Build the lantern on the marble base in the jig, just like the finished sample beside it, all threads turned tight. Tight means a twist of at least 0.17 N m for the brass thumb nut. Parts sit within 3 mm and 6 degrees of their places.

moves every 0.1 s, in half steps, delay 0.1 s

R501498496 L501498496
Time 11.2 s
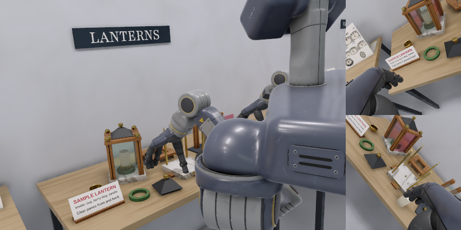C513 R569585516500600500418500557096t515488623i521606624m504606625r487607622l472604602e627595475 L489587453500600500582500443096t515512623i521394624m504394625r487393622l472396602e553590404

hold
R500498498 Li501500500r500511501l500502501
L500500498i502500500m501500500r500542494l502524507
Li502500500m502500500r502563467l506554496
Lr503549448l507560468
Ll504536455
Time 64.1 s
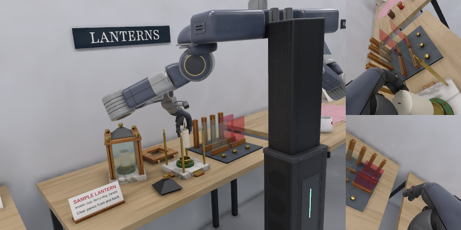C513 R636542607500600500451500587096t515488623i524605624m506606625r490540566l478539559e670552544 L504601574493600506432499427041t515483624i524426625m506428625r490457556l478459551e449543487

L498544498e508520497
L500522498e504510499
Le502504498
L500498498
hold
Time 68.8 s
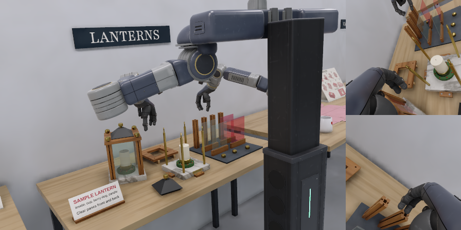C513 R533586637501600500440500580038t515520624i523573625m506573625r490540566l479539559e619556587 L465577545498600501474501403062t515492625i524415625m506415626r490460566l479461560e452530443

R460528515502498500500 L442456454498478498500
R475522509 L451462461500482498500
R489512505 L462470469500486498500e511480479
L475478476498488498500e506482487
L488488486
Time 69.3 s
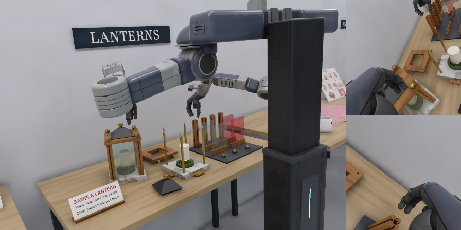C513 R522593640501600500439501579038t515520624i523573625m506573625r490540566l479539559e610555589 L450566533500600501493501400062t515492625i524415625m506415626r490460566l479461560e458525431

hold
L502498500
hold
hold
hold
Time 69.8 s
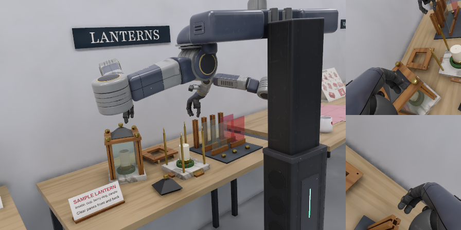C513 R522593640501600500439500579038t515520624i523573625m506573625r490540566l479539559e610555589 L448565532501600500496500400062t515492625i524415625m506415626r490460566l479461560e458524430

R504498499
R506498499 L506500501
R504498499
hold
L502498498
R502498498
R502508498
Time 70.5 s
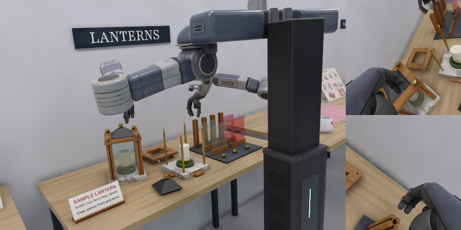C513 R523593640501600500439500579038t515520624i523573625m506573625r490540566l479539559e610555589 L448565532501600500496500400062t515492625i524415625m506415626r490460566l479461560e458524430

R502528500500500502500e501504496
R502546502
R504554503
R502552498
R502544498
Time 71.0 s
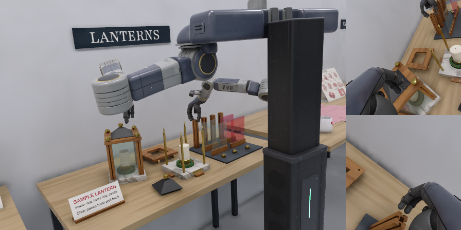C513 R523602641500600500439500579038t515520624i523573625m506573625r490540566l479539559e610558587 L448565532501600500496500400062t515492625i524415625m506415626r490460566l479461560e458524430

R502534498
R502526498
R502516498
R502506498
hold
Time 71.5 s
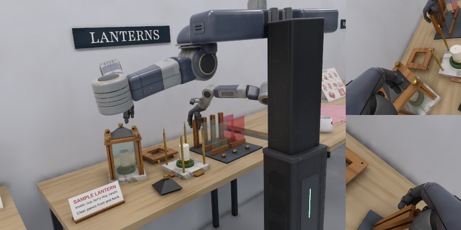C513 R523611641500600500439500579038t515520624i523573625m506573625r490540566l479539559e610561584 L448565532501600500496500400062t515492625i524415625m506415626r490460566l479461560e458524430

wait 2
Rt500506501i499497501m498497501
Rt500507501i499496500m498494499
Rt500508500i499495499m498493498
Rt501510499i500494499m499493498
Rt501510499m500494499
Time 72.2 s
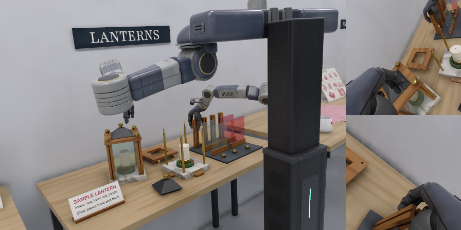C513 R523611641500600500439500579026t515527625i522569625m504568625r490540566l479539559e610561584 L448565532501600500496500400062t515492625i524415625m506415626r490460566l479461560e458524430

Rt501510499i500496500m500495499
Rt500512497i499495499m501494498
Rt500513497
Rt499513497
Rt498514497
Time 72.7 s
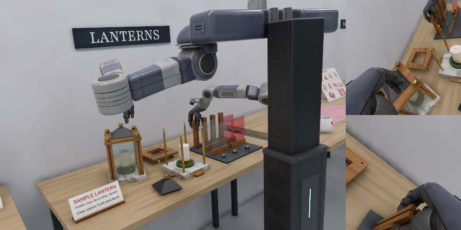C513 R523611641500600500439500579019t516532625i522567625m504565625r490540566l479539559e610561584 L448565532501600500496500400062t515492625i524415625m506415626r490460566l479461560e458524430

hold
Rm500494498
R502496498
R502486498
R502470500
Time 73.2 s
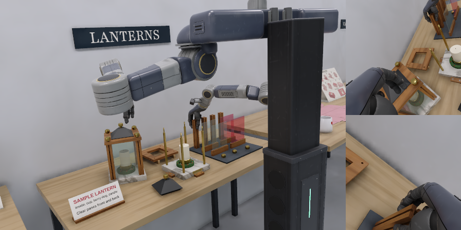C513 R523611641500600500439500579019t515532626i522567625m504566625r490540566l479539559e610561584 L448565532501600500496500400062t515492625i524415625m506415626r490460566l479461560e458524430

R502454500e504482515
R502446498
R501442492
R496440483
R490432466
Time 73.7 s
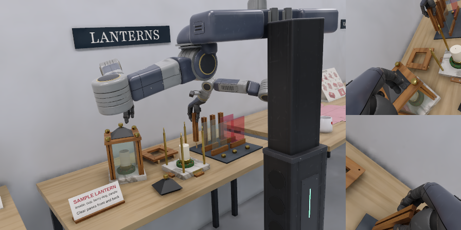C513 R522599640500600500439500579019t514532626i522567625m504566625r490540566l479539559e610557587 L448565532501600500496500400062t515492625i524415625m506415626r490460566l479461560e458524430

R485422449e492478515
R480420439e485474518
R477420432e477474517
R475420430e470472516
R476422428e464470515
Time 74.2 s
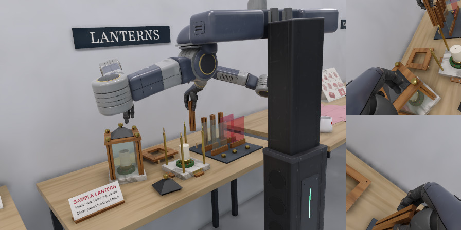C513 R517579627500600500439499579019t514532626i522567625m504566625r490540566l479539559e608552591 L448565532501600500496500400062t515492625i524415625m506415626r490460566l479461560e458524430

R474426426e458468514
R474428424e452466514
R476436426e448466509
R477446430e451468505
R483464445
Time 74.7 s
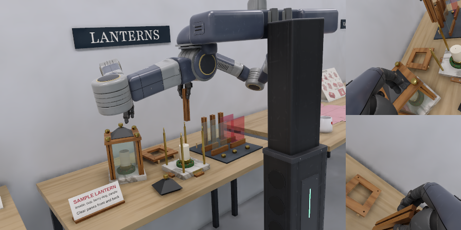C513 R510559606500600500439500579019t514532626i522567625m504566625r490540566l479539559e596543594 L448565532501600500496500400062t515492625i524415625m506415626r490460566l479461560e458524430

R489484462
R493502477
R498514486
R501512492
hold
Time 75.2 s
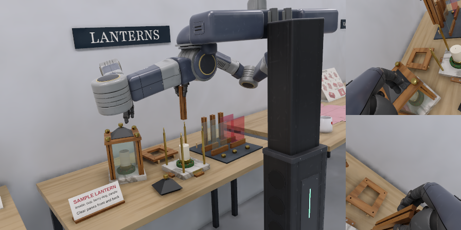C513 R506556596500600500439500579019t514532626i522567625m504566625r490540566l479539559e590541594 L448565532501600500496500400062t515492625i524415625m506415626r490460566l479461560e458524431

hold
hold
R504500501498494498500
R504502503496488497500
hold
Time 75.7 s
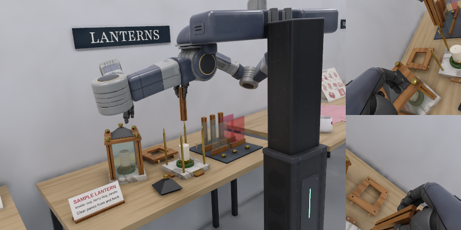C513 R506557596501600499437501577019t514532626i522567625m504566625r490540566l479539559e590542594 L448565532501600500496500400062t515492625i524415625m506415626r490460566l479461560e458524430

hold
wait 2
R504500499
R504502499
R504504499
R504506499
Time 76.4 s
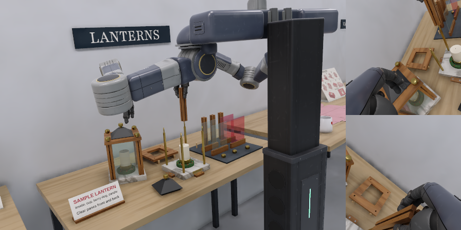C513 R506557596501600498435502576019t514532626i522567625m504566625r490540566l479539559e591542594 L448565532501600500496500400062t515492625i524415625m506415626r490460566l479461560e458524430

R504508499
R502510498
R502510498
R502508498
R504508499
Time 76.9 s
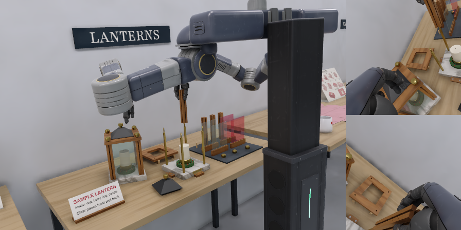C513 R506560596501600498435502576019t514532626i522567625m504566625r490540566l479539559e592544593 L448565532501600500496500400062t515492625i524415625m506415626r490460566l479461560e458524430

R504508499
R504508499
R502508498
R502508500
R502508500
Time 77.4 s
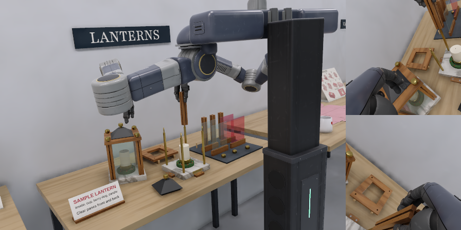C513 R506562596501600498435502576019t514532626i522567625m504566625r490540566l479539559e592545593 L448565532501600500496500400062t515492625i524415625m506415626r490460566l479461560e458524430

R504508499
R504508499
R504508499
R504510501
R502506500
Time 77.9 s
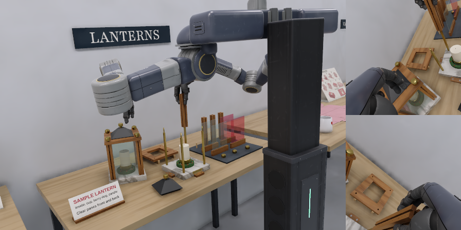C513 R506565596501600498435502576019t514532626i522567625m504566625r490540566l479539559e593547592 L448565532501600500496500400062t515492625i524415625m506415626r490460566l479461560e458524430

R502502498
hold
hold
hold
R504524501500498500500e508506497
R504552501e515520492
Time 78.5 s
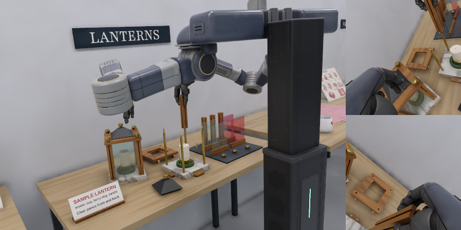C513 R506566596501600498435502576019t514532626i522567625m504566625r490540566l479539559e593548592 L448565532501600500496500400062t515492625i524415625m506415626r490460566l479461560e458524430

R504570499e518532484
R502578498502500500500
R502578498
R502572498
R504562501
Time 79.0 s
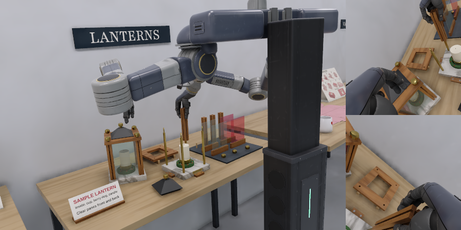C513 R506585596502600499434502575019t514532626i522567625m504566625r490540566l479539559e598556587 L448565532501600500496500400062t515492625i524415625m506415626r490460566l479461560e458524430

R504556501e512518487
R504550499
R502544498
R502536498
R502530498
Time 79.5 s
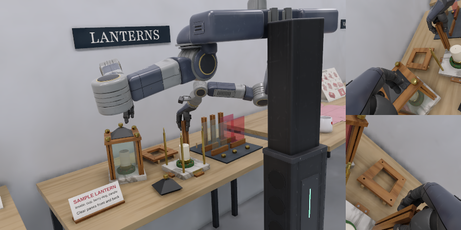C513 R506601596502600499434502575019t514532626i522567625m504566625r490540566l479539559e601562583 L448565532501600500496500400062t515492625i524415625m506415626r490460566l479461560e458524430

R504522501
R504516501
hold
R502502498
hold
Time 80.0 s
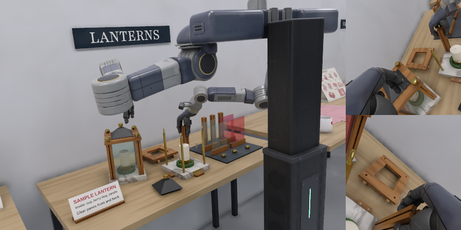C513 R506607596502600499434502575019t514532626i522567625m504566625r490540566l479539559e602564581 L448565532501600500496500400062t515492625i524415625m506415626r490460566l479461560e458524430

hold
Rt500510497i500496499m500495498
Rt500503499i500499499m500498499
Rt500499500i500501500m500501500
Rt500498500i500502500m500502500
Rt500497500i500503500m500503500
Rt500496500i500504500m500504500
Rt500488499i500508500m501508500
R504496501t500491499i501504500m502505500
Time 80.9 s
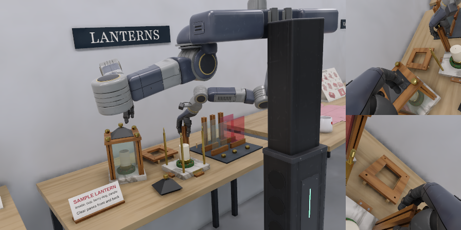C513 R506607596502600499434502575027t514528626i522571625m503570625r490540566l479539559e602564581 L448565532501600500496500400062t515492625i524415625m506415626r490460566l479461560e458524431

R504484501i501500500m502501500
R502470498
R502454498t501500500e492480517
R502444500
R502434498
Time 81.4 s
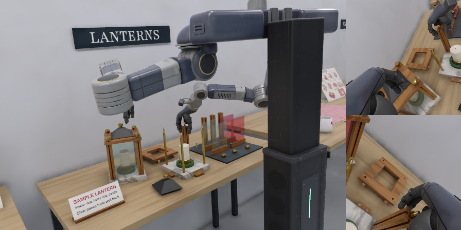C513 R506601596502600499434502575039t514520625i523574625m506573625r490540566l479539559e601562583 L448565532501600500496500400062t515492625i524415625m506415626r490460566l479461560e458524431

R502432498m501500500
R507448507
R514472518
R525486540e521488511
R536492559500502500500e533490511
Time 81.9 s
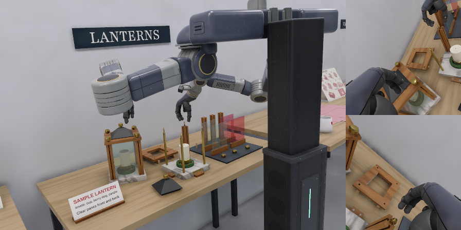C513 R507587598502600499434502575039t515520625i523573625m507573625r490540566l479539559e600557587 L448565532501600500496500400062t515492625i524415625m506415626r490460566l479461560e458524430

R544496575e541494508
R549500583500504502500e542496506
R551502586e540496503
R551504584502502500500e536494503
R549506585502504500500e532492502
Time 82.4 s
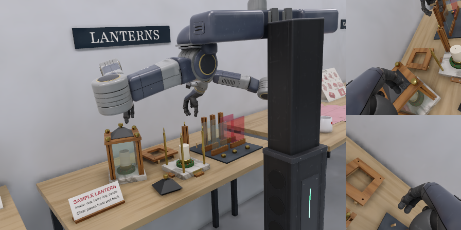C513 R519586619501600499436502577039t515520625i523573625m507573625r490540566l479539559e611556589 L448565532501600500496500400062t515492625i524415625m506415626r490460566l479461560e458525431

R549508585e526492502
R549510583502502502500e522492503
R546512579502502502500e518492504
R541512568502504500500
R535512555
